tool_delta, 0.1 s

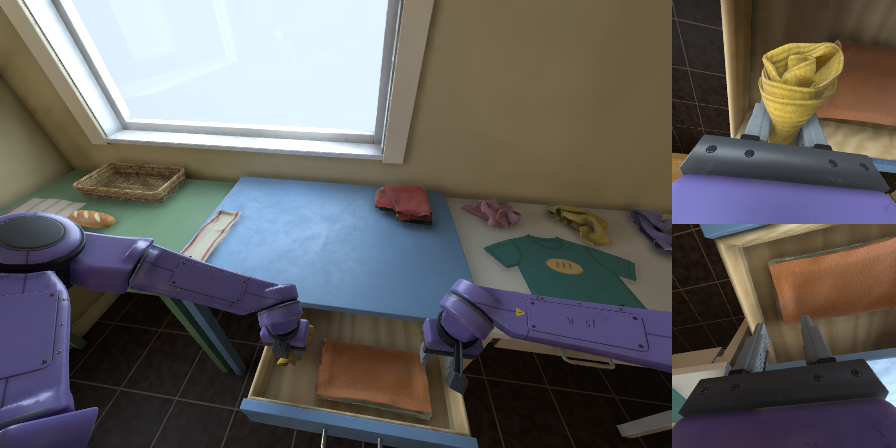R 217 576 214, 0 100 0, -99 0 14, 42. L -108 631 251, 0 100 0, 99 0 -14, 31. Base. Head 9 41. Camera 1451, 0 66 75, 100 0 0

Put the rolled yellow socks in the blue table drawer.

R500500500 L498500538500500500499 B500500500
